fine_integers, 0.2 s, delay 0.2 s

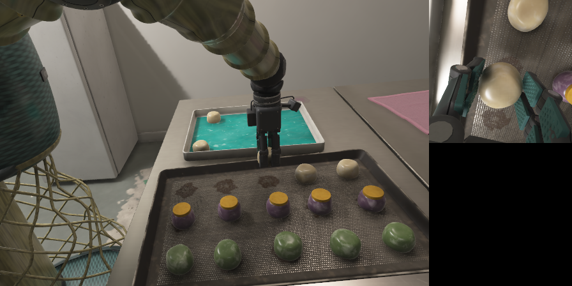R 707 -318 82, 0 1 -100, -36 -93 -1, 52. Base. Camera 407 -894 496, 23 84 -49, 94 -32 -11
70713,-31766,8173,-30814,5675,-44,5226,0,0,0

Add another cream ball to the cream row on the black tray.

70175,-33499,3261,-30864,5692,-16,4870,-2,0,-1
